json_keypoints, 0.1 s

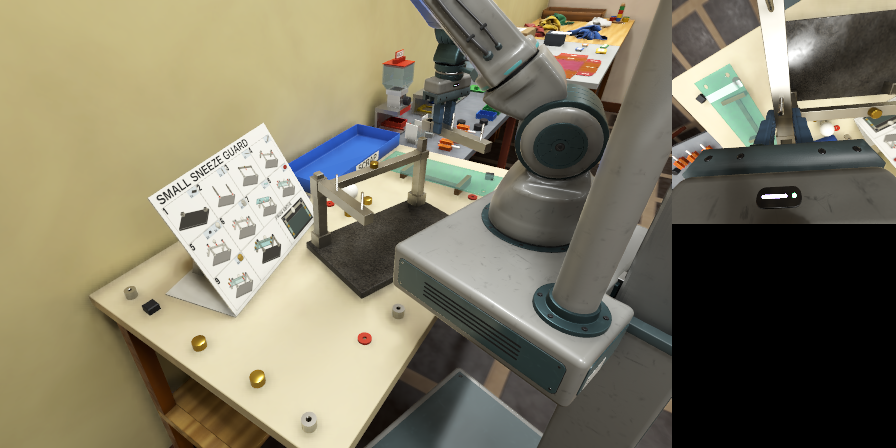R 415 -196 252, 0 0 -100, 6 100 0, 23. Base. Camera -186 611 630, 65 -51 -56, -63 -78 -2
{"arm": {"points": [414.5, -196.4, 372.5, 413.6, -217.7, 252.4, 416.4, -174.7, 252.5]}, "base": [0.0, 0.0, 0.000]}

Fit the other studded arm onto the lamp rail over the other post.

{"arm": {"points": [417.1, -179.2, 360.4, 415.9, -188.7, 240.4, 417.2, -168.7, 240.4]}}
